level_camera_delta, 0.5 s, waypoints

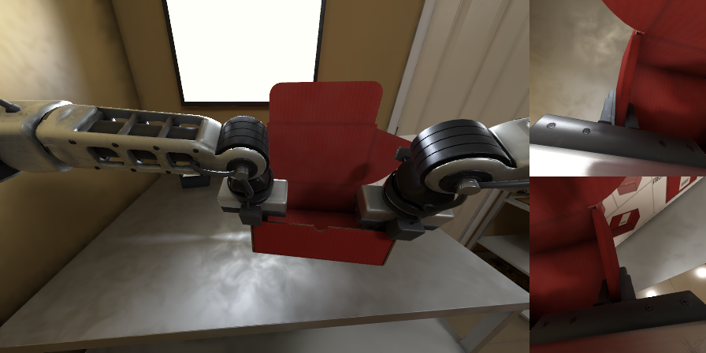R 212 247 271, 7 89 45, 99 0 -14, 9. L -11 248 304, 7 89 45, 99 0 -14, 9. Base. Camera 1256, 0 43 90, 100 0 0

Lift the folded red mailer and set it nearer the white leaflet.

R500500500499499500491 L500500501500500500491 B500500334
